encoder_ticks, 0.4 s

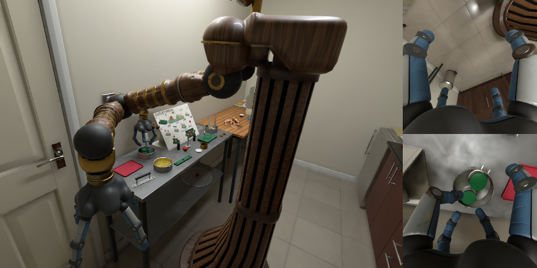R joints 39 77 -110 93 74 -71 17, 682 -176 94, 0 0 -100, 74 67 0, 49, tips 0 -34 179, 110 0 178, 0 34 179, -49 0 179. L joints -6 71 99 133 -70 -97 -37, 289 587 240, 0 0 -100, 0 -100 0, 195, tips 0 110 179, 110 0 179, 0 -110 179, -110 0 179. Torso joints 505. Base. Camera -58 900 731, 27 -88 -40, -94 -32 6
2493,2921,791,3102,2895,1244,2237,49,0,-34,179,110,0,178,0,34,179,-49,0,179,1977,2852,3174,3564,1255,945,1624,195,0,110,179,110,0,179,0,-110,179,-110,0,179,505,0,0,2048

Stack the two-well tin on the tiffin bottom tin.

2502,2914,807,3129,2883,1219,2438,50,0,-34,179,110,0,178,0,34,179,-48,0,179,1977,2852,3172,3564,1254,944,1624,195,0,110,179,110,0,179,0,-110,179,-110,0,179,504,0,0,2048
